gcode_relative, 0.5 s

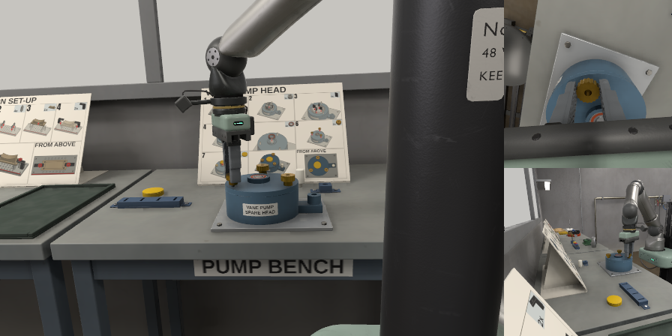R 463 325 98, 0 0 -100, 91 40 0, 27. Camera -237 225 272, 97 9 -22, 8 -100 -4

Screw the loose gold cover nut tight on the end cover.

G91 G1 X-1.0 Y0.5 Z-0.1 A-0.2 B0.2 C-63.7 S0.4
